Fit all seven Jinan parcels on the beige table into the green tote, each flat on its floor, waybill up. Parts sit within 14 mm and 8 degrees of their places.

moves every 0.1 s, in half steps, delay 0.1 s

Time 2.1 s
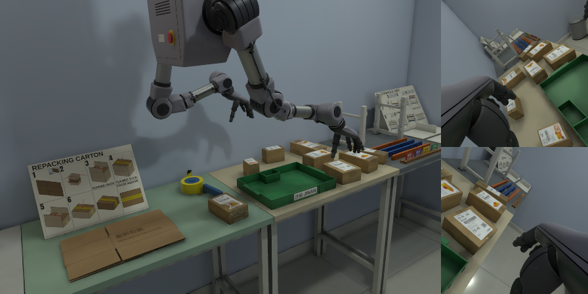C518 R625630603500600500586500550096t515488623i526605624m505606625r484606622l460602603e539559549 L521601666500600500414500450096t515512623i526395624m505394625r484394622l460398603e435570610

hold
R500500494t500503501i500497501m500496500r500496500l501497501 L496496498502500499500
R500498484t500507501i499493501m500493500r501493500l501495503 L489488496503500495500
R498494462500502500500t500510501i499490501m500490500r501490500l501493503 L475476493507500486500
R497490442500504500500t500506500i500495500m500495500r500495500l501494503 L460460490513500478500
R504498502500500500500t500505500i500497500m500495500r500495500 L503498500500500500500
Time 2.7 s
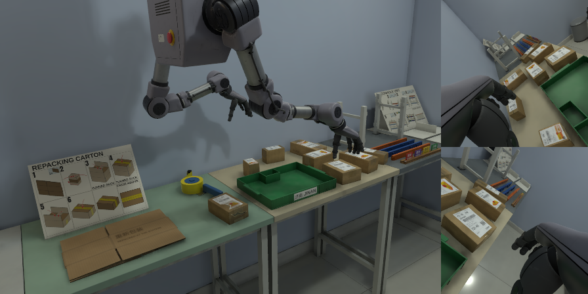C518 R625630601500600500586500550085t515497624i525596626m505598625r485597622l462596606e538560548 L520600665503600501414503450096t515512623i526395624m505394625r484394622l460398603e431569610

Rt500504501m500499500 L500498500
Rt500505501i500498500m500498500
Ri500498500
Ri500498500
R499498498t500505500i500497500m500498500 L499500498502500499500
R505498493t500497499i500501500m500499500 L493494498502500496500
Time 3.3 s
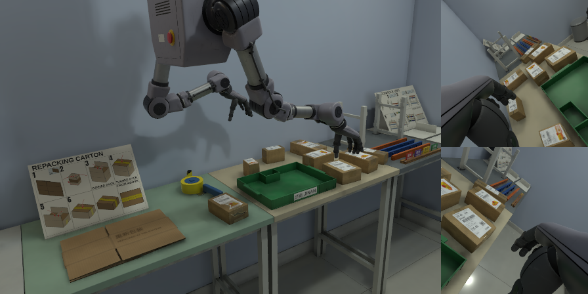C518 R626630601500600500586500550076t515503625i525593626m505595625r485594622l462593608e538560548 L520599666503600501414503450096t515512623i526395624m505394625r484394622l460398603e431569610

R510496484i500501500 L485486498505500490500
R521492469 L471470494510500484500
R529488454 L460460487513500478500
R537486439 L456454486513500475500
R543484434 L458456489513500475500
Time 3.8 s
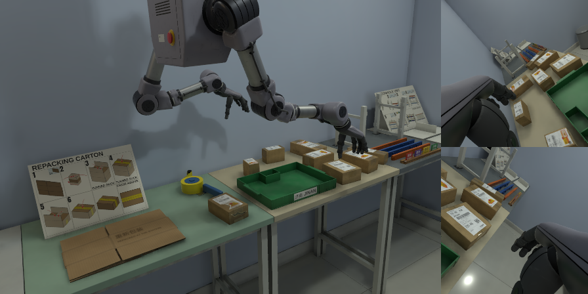C518 R629628595500600500586500550078t515500624i525593626m505594625r485594622l462593608e540562544 L515594664513599508415515450096t515512623i526395624m505394625r484394622l460398603e418563610

R543482431 L468468491510500481500
R538482427 L481482493508500488500
R525482420500502500500 L493490498
R509484413500504500500
R490486406500506500500 L500500500
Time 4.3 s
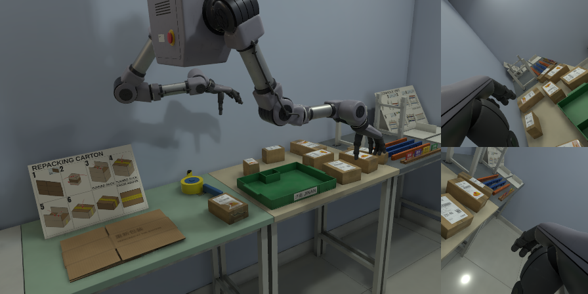C518 R639623576500600500587500550079t515500624i525593626m505594625r485594622l462593608e545564533 L509586663527595516418531452096t515512623i526395624m505394625r484394622l460398603e401551612

R476486399500508500500
R466486394500510500500
R464486391500510500500
R463486394500510500500
R463486394498508501500
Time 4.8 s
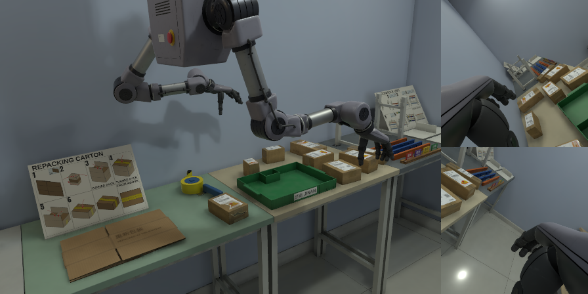C518 R633620550501600500590499544079t515500624i525593626m505594625r485594622l462593608e535571511 L509586663527595516418531452096t515512623i526395624m505394625r484394622l460398603e401551612

R467488407498508501500
R473488420500506500500
R482492446501504502500
R490496467501504502500
R495498486
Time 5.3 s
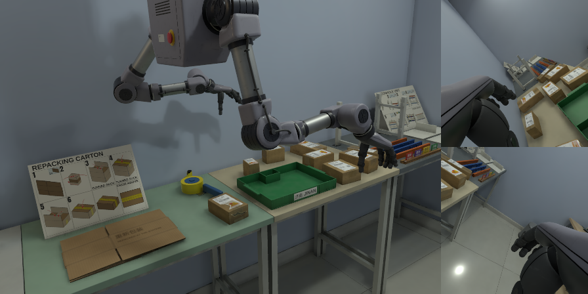C518 R625616528501600500592499538079t515500624i525593626m505594625r485594622l462593608e528569487 L509587662526595516418531452096t515512623i526395624m505394625r484394622l460398603e401551612

hold
hold
hold
B500499502
B501498507
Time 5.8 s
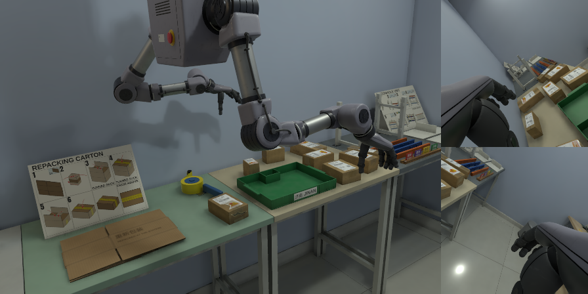C518 R625616526500600501593500537079t515500624i525593626m505594625r485594622l462593608e527569485 L509586663526595516418531452096t515512623i526395624m505394625r484394622l460398603e401551612

B503496514
B504494521
B506492528
B507491535
B509489542
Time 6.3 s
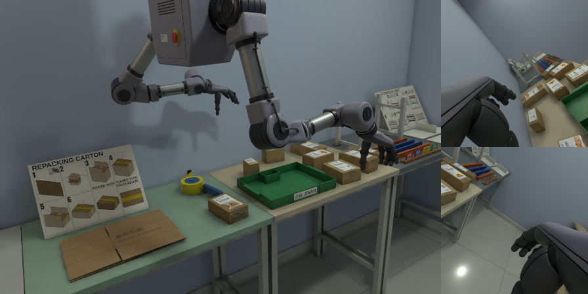C518 R629616535500600500590500543079t515500624i525593626m505594625r485594622l462593608e534569486 L504587663525595518421531446096t515512623i526395624m505394625r484394622l460398603e400551606

B510487549
B511485554
B512484560
B513483565
B514482571
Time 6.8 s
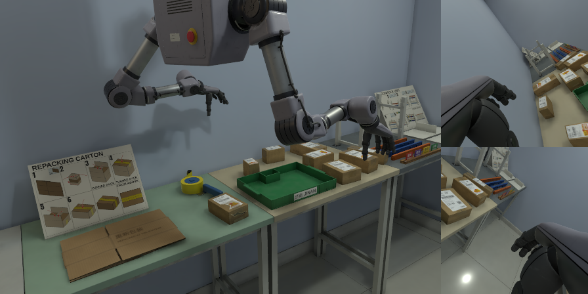C518 R638616561500600500580500559079t515500624i525593626m505594625r485594622l462593608e552569495 L491586663522595522433531433096t515512623i526395624m505394625r484394622l460398603e400551589

B515481574
L500500500500500500500 B516479578
B517478582
B517478584
B518478586
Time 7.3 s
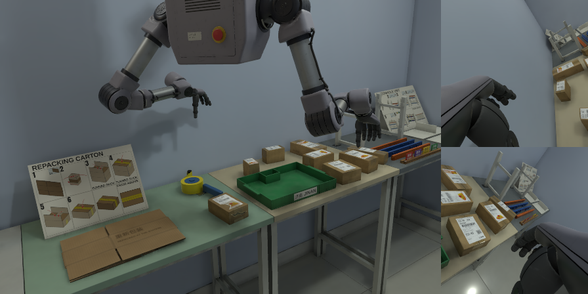C518 R642616600500600500561500579079t515500624i525593626m505594625r485594622l462593608e577569513 L473586658515595527454531417096t515512623i526395624m505394625r484394622l460398603e405551562

B519477589
B519476589
B518477587
B518477587
B518477588
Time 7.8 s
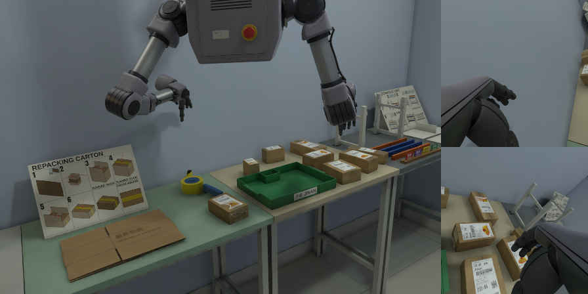C518 R633616645500600500533500594079t515500624i525593626m505594625r485594622l462593608e599569541 L455586647506595530482531407096t515512623i526395624m505394625r484394622l460398603e420551535

B518477587
B518478585
B518479583
B517479579
B516480576
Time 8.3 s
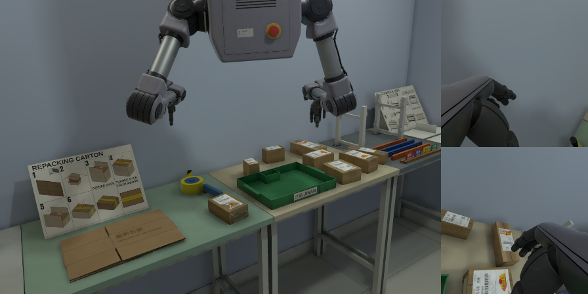C518 R612616683500600500503500600079t515500624i525593626m505594625r485594622l462593608e611569574 L441586631496595531511531406096t515512623i526395624m505394625r484394622l460398603e442551514

B514481571
B513483566
B512484562
B511485555
B510487550
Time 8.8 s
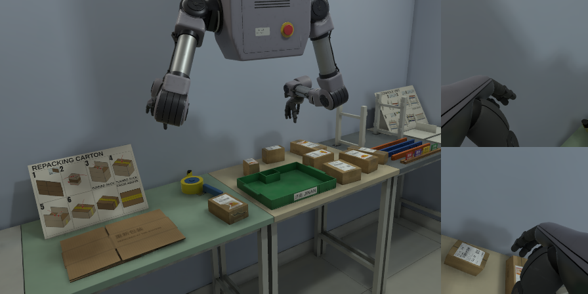C518 R587616708500600500479500598079t515500624i525593626m505594625r485594622l462593608e612569603 L434586616489595529534531411096t515512623i526395624m505394625r484394622l460398603e464551502

B509488543
B507490536
B506492530
B504494524
B503496516
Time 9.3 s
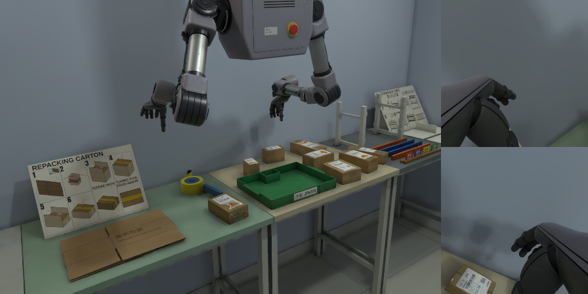C518 R571616719500600500466500594079t515500624i525593626m505594625r485594622l462593608e610569620 L432586607485595527546531417096t515512623i526395624m505394625r484394622l460398603e478551498

B502497509
hold
hold
hold
hold
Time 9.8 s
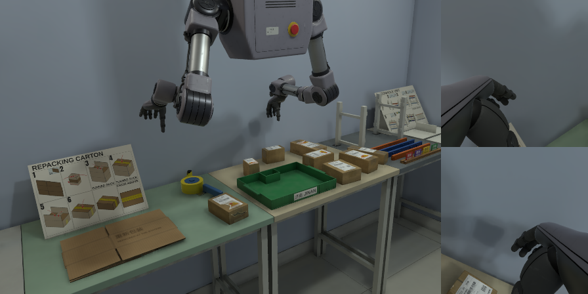C518 R568616721500600500464500593079t515500624i525593626m505594625r485594622l462593608e609569623 L431586606484595527547531418096t515512623i526395624m505394625r484394622l460398603e482551498

hold
R500504500 L500504500
R500516500e500516500 L500516500e500516500
R500534500e500534500 L500534500e500534500
R500548500e499546498 L500548500e503546500
R500552500e497544500 L500552500e507546502
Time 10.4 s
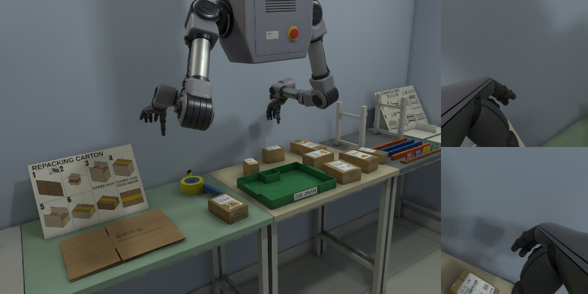C518 R568621721500600500464500593079t515500624i525593626m505594625r485594622l462593608e609572623 L431591606484595527548531418096t515512623i526395624m505394625r484394622l460398603e482554498

R500548500e497544500 L500550500e505544503
R500546500e499544498 L500546500e503544500
R500542500e500544500 L500542500e500542500
R500540500e501544502 L500538500e496542498
R500524500e504538502 L500524500e489534494
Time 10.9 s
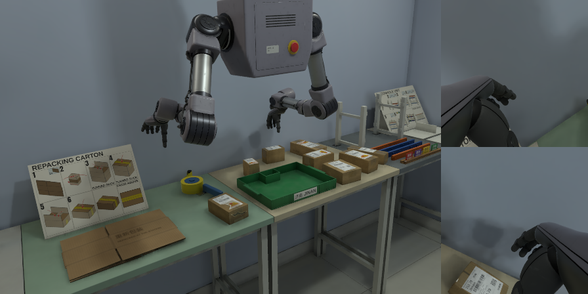C518 R568633721499600500464500593079t515500624i525593626m505594625r485594622l462593608e609584623 L431604606484595527548531418096t515512623i526395624m505394625r484394622l460398603e483566498

L500510500
hold
R500500500 L500500500
hold
hold
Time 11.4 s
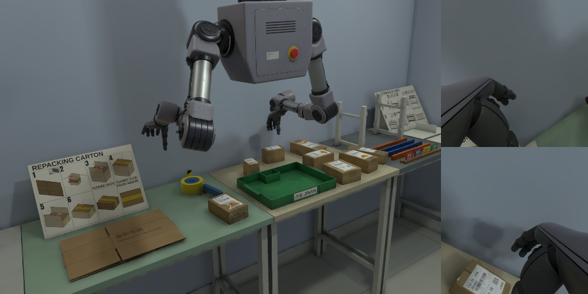C518 R568636721499600500464500593079t515500624i525593626m505594625r485594622l462593608e609588623 L431606606484595527547531418096t515512623i526395624m505394625r484394622l460398603e482570498

R500508500
R498520501
R496538501
R493552501
R492570499
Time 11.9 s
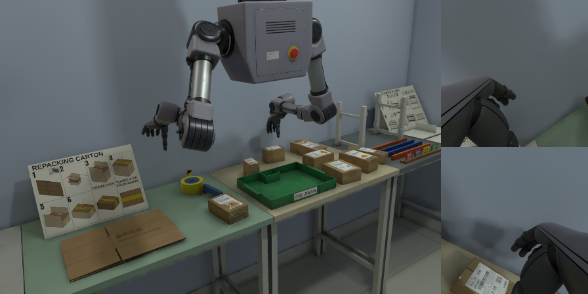C518 R568641721499600500464500593079t515500624i525593626m505594625r485594622l462593608e608589623 L431606606484595527548531418096t515512623i526395624m505394625r484394622l460398603e482570498

R493576501
R494576500
R496564501
R499554498
R500538500
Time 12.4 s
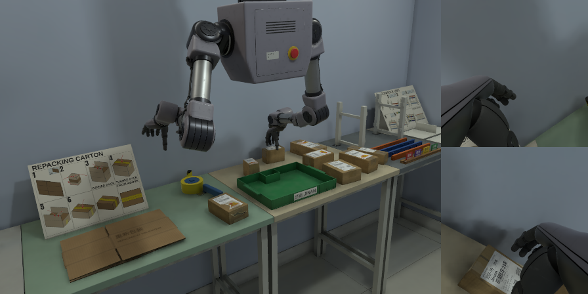C518 R566659721499600500464500593079t515500624i525593626m505594625r485594622l462593608e600590624 L431606606484595527548531418096t515512623i526395624m505394625r484394622l460398603e482570498

R500522500
R500512500
hold
hold
hold
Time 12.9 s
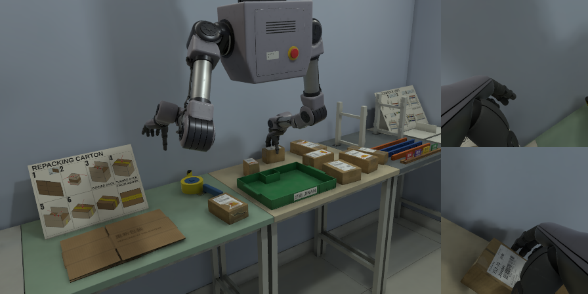C518 R566663721499600500464500593079t515500624i525593626m505594625r485594622l462593608e598591625 L431606606484595527548531418096t515512623i526395624m505394625r484394622l460398603e482570498

Rt500504500i500498500m500497500r500497500l501498501
Rt500506500i500496500m500495500r500495500l501496501
Rm500495500l501496501
Rt500505500i500496500m500495500r500495500l501497501
Rt500505500i500496500m500495500r500495500l501495501
Rt500505500m500495500r500495500l501494500
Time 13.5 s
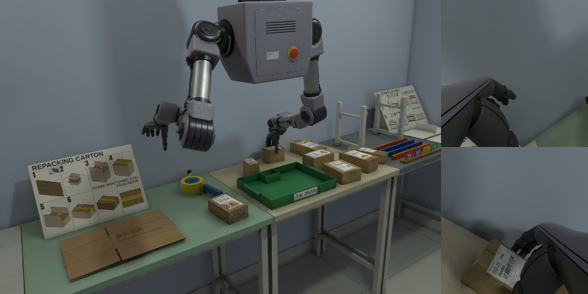C518 R566663721499600500464500593066t515507624i524588626m505587625r486588622l463588609e598591625 L431606606484595527547531418096t515512623i526395624m505394625r484394622l460398603e482570498

Rt500505500i500496500m500495500r500495500l501495500
Rt500505500i500496500m500495500r500495500l501496500
Ri500496500m500495500r500495500l501495500
Rt500499500i500496500m500498500r500495500
Ri500495500m500501500r500500499l500501500
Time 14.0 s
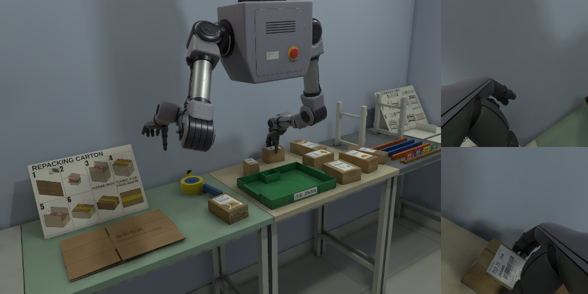C518 R566663721499600500464500593055t515511624i524582626m505581625r486580622l465579609e598591625 L431606606484595527547531418096t515512623i526395624m505394625r484394622l460398603e482570498

Ri500495500m500501500r500501500
Ri500499500
Rt500517499i499493499m500495499r500498500
Rt502534493i499484497m500490498r500496500l500499500
Rt504545487i498477495m500487497r500494499l500498500
R500498500i498476495
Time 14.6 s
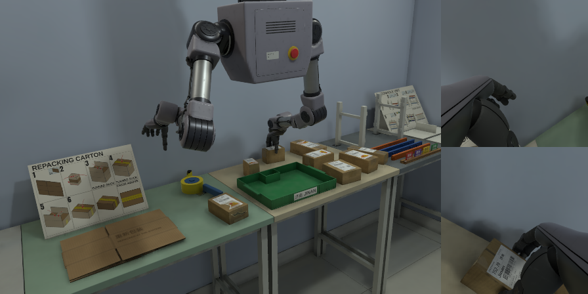C518 R566663721499600500464500593051t515513624i523579626m505580625r486580622l465580609e598591625 L431606606484595527547531418096t515512623i526395624m505394625r484394622l460398603e482570498

R500492500t504544486i498474494m500485497r500493499l500498500
R500478500l500498500
R501458502l500498500
R500434500l500498500
R498412501
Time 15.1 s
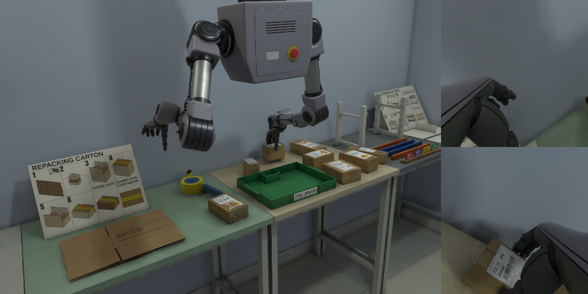C518 R566658721500600500464500593051t515513625i523579626m505579625r486579621l465579609e600591624 L431606606484595527547531418096t515512623i526395624m505394625r484394622l460398603e482570498

R496408493499498498500
R493418477499496498500
R486440454500494500500
R478462432498492501500
R470482414498492501500
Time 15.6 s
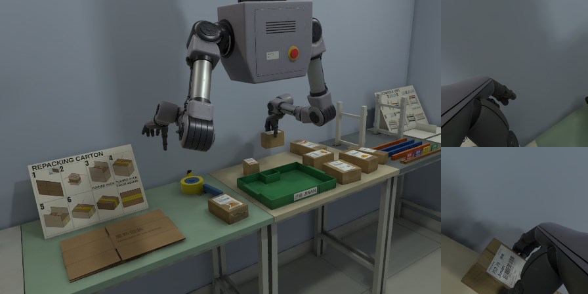C518 R564638714500600501461499592051t515513625i523579626m505579625r486579621l465579609e606590619 L431606606484595527547531418096t515512623i526395624m505394625r484394622l460398603e481570498

R467492401500490500500
R470500404500490500500
R473500415498490501500
R479498436498492501500
R486500459t505545485l499498500
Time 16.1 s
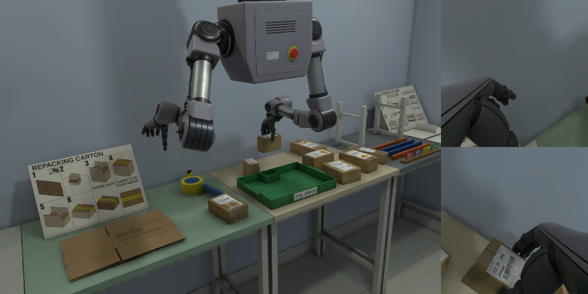C518 R557636691500600500453499589051t515513625i523579626m505579625r486579621l465579609e600590597 L431606606484595527548531418096t515512623i526395624m505394625r484394622l460398603e482570498

R492500478500496500500l499498500
Rl499498500
Rl499498500
Rl499498500
Rl499497500
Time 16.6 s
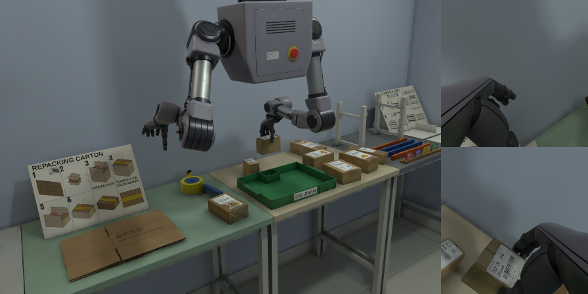C518 R556636687500600500451500587051t516513625i523579626m505579625r486579621l465578609e597590591 L431606606484595527548531418096t515512623i526395624m505394625r484394622l460398603e482570498

Rl499497500 B498502500
Rl499497500 B492509500
Rl499497500 B482518500
Rl499497500 B473527500
Rl499497500 B465535500
Rl499497500 B459542500
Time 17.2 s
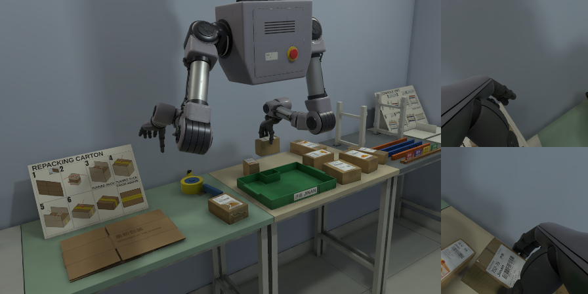C518 R553636679500600500451500587051t516513625i523579626m505579625r486579621l466577609e595590583 L429606597484595527548531418096t515512623i526395624m505394625r484394622l460398603e479570489

Rl499497500 B455546499
Rl499497500 B453547499
Rl499497500 B453548500
R500500497t503545485l499497500 B457544500
Rl499497500 B460540500
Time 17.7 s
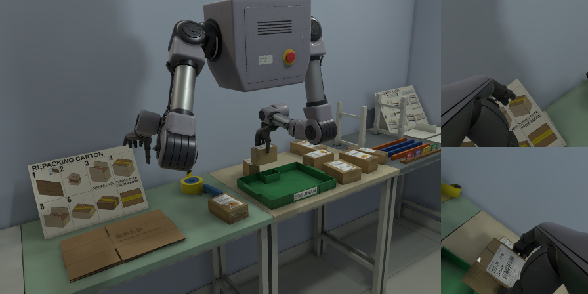C518 R545637647500600500452500587051t517513625i523579626m505579625r486578621l466577609e586590551 L421606566484595527547531417096t515512623i526395624m505394625r484394622l460398603e471570458

Rl499497500 B466534500
Rl498497500 B475525500
Rl498497500 B484516500
Rl498497500 B493507500
Rl498497500
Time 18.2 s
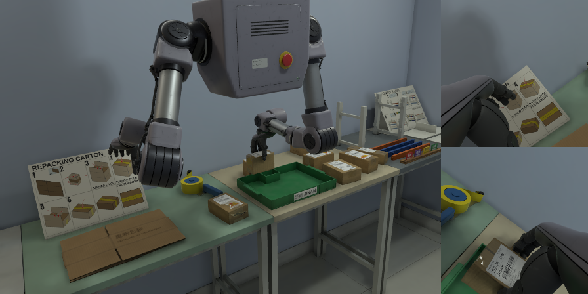C518 R539637625500600500452500588051t516513625i523579626m505579625r486578621l466577609e580590529 L414606544484595527547531418096t515512623i526395624m505394625r484394622l460398603e464570436

Rl498497500
Rt502545485l498497501
Rl498497501
Rl498497500
Rl498499500
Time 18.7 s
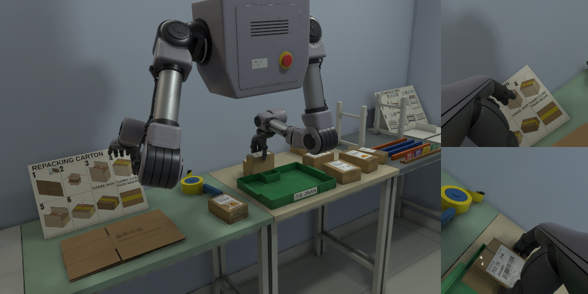C518 R539636625500600500452500587051t516513625i523579626m505579625r486578621l466578609e580590529 L414606544484595527547531418096t515512623i526395624m505394625r484394622l460398603e464570436

Rl498498500
Rl498497500
Rl498497500
Rl498497500
R500502500l498497500
R500506500l498497500
R498516501500498500500i498475494l498497500
R497526500l498497500
